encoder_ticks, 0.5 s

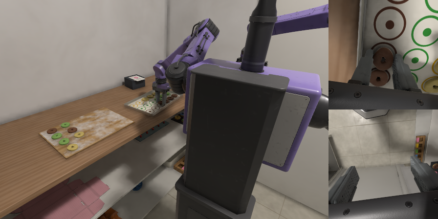R joints 144 8 69 100 116 90 -132, 355 56 267, 0 0 -100, 0 100 0, 94. L joints 123 -1 -54 114 81 -57 -77, 339 525 30, 0 0 -100, -1 100 0, 37. Torso joints 692. Base. Camera -547 -98 534, 74 50 -46, 57 -82 2
3686,2136,2831,3187,3369,3072,546,94,3449,2038,1433,3342,2972,1404,1171,37,692,0,0,2048

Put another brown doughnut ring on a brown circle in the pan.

3687,2136,2832,3186,3369,3073,545,94,3431,2044,1440,3336,2989,1411,1158,53,691,0,0,2048
